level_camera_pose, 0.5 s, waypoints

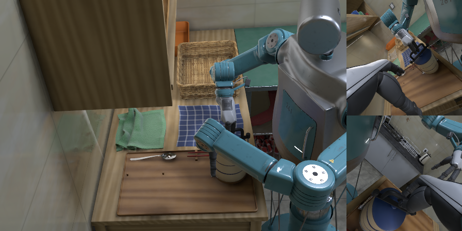R 124 1015 1133, -1 100 1, -3 0 -100, 0, tips 14 43 123, 22 51 125, 4 50 124. L 41 947 944, 0 100 0, 16 0 -99, 96, tips 15 12 123, 21 -104 125, 4 -106 125. Base. Camera 1221, -5 63 78, 100 7 0
R531754533499600501497500400000t500500500i500500500m500500500 L510737486500600500516500401096t500500500i500500500m500500500 B500500500

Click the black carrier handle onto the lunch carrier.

R531752533499600500498500400000t503512495i499490496m500497498 Li500499500m500501500
